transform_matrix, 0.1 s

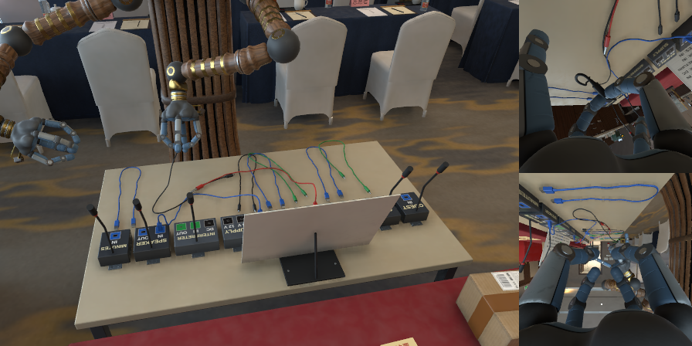R 535 -465 223, 0 87 -49, -71 34 62, 38, tips 0 -29 179, 28 0 178, 0 29 179, -29 0 179. L 510 -99 157, 55 -6 -83, 9 100 0, 4, tips 0 11 161, 123 0 174, 0 -12 161, -123 0 175. Base. Camera 1773 -47 965, -79 15 -60, 19 98 0
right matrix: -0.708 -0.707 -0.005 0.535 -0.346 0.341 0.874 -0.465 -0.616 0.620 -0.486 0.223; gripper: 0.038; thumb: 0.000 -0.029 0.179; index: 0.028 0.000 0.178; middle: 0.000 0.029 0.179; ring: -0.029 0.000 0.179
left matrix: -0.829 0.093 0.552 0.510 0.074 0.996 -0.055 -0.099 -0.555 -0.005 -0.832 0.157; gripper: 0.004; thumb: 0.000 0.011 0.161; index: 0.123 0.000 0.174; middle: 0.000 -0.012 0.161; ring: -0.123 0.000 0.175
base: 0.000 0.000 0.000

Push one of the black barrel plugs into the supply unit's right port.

right matrix: -0.708 -0.706 -0.005 0.535 -0.346 0.341 0.874 -0.465 -0.616 0.620 -0.486 0.223; index: 0.028 -0.001 0.179; middle: 0.000 0.028 0.179; ring: -0.028 0.000 0.179
left matrix: -0.763 0.072 0.642 0.510 0.036 0.997 -0.070 -0.100 -0.645 -0.030 -0.763 0.172; gripper: 0.000; thumb: 0.000 -0.003 0.149; index: 0.118 0.000 0.176; middle: 0.000 0.011 0.141; ring: -0.129 0.000 0.170
